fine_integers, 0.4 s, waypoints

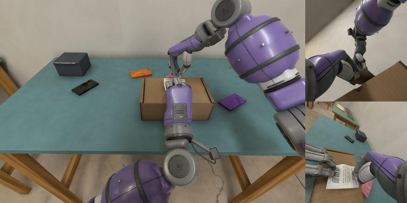R 622 -85 117, 0 0 -100, 53 85 0, 0, tips 15 42 123, 21 52 125, 4 49 125, -12 51 122. L 541 -75 117, 95 0 -31, -31 0 -95, 0, tips 15 -43 124, 21 -53 125, 5 -54 125, -12 -47 121. Base. Head 0 42. Camera 190 0 384, 74 0 -67, 0 -100 0
62206,-8474,11697,-8656,-30154,18,0,1511,4202,12347,2125,5249,12530,368,4927,12505,-1226,5098,12186,54084,-7489,11744,-14415,14380,-10422,0,1468,-4300,12352,2097,-5288,12523,476,-5425,12514,-1233,-4706,12106,0,0,0,-3,7333

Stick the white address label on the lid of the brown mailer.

62199,-8005,9454,-8654,-30159,-8,0,1500,4539,12255,2089,5025,12431,374,4872,12485,-1227,5091,12187,54089,-7491,11720,-14431,14411,-10406,60,1711,-5556,11849,2008,-4232,12071,482,-4834,12173,-1231,-4739,12103,-2,1,1,-8,7331
